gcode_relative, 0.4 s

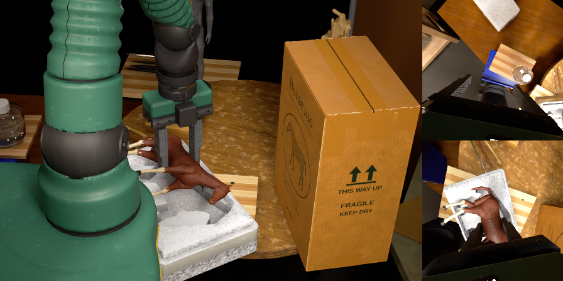R 298 -352 131, 0 0 -100, 26 -97 0, 49. L 509 104 254, 0 0 -100, 0 -100 0, 110. Base. Camera -692 -215 893, 80 -16 -58, -19 -98 1

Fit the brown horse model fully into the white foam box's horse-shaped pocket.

T1 G91 G1 X1.3 Y-0.4 Z-27.6 A0.0 B0.0 C0.0 S39.4
